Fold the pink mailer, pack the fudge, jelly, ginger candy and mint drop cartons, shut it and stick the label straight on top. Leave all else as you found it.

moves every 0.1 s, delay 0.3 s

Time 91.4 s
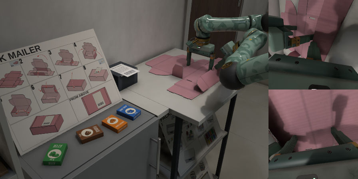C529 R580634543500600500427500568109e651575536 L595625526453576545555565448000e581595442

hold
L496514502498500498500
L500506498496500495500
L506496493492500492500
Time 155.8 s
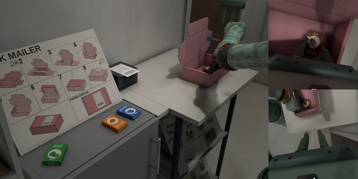C529 R615586571475593472425500566029e688560553 L594632533474594523566501575043e581583453

L501469498
L499451494500499499504
L489450483500498500500
L477462470500497501505e465496487
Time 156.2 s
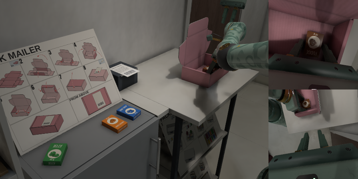C529 R615586571475593472425500566029e688560553 L593631533474594522566501575062e580582453

L465480460500495501500
L457493454500494501505
L455499451499494501500
L455499451499494501506
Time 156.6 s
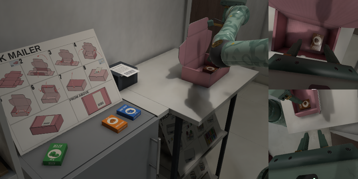C529 R615586571475593472425500566029e688560553 L589613526473594523565500576071e571579451

L455499451499494501500e455491456
L455499451499494501505
L455499450499494501500
L455500451499494501500
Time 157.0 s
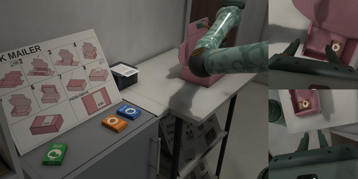C529 R615586571475593472425500566029e688560553 L571611506470593522558500581082e551581435

L454500453499494501500e478501447
L453501454499493501500e484504447
L451502454500493501500e489504446
L450503455500493502503e493502446
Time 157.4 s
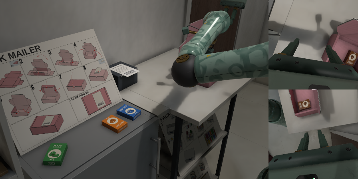C529 R615586571475593472425500566029e688560553 L552610486467592520551500586087e536578414

L451503456500493502500e496500449
L451503456500493501500e500500451
L451502456500493501500
L451502456500493502500
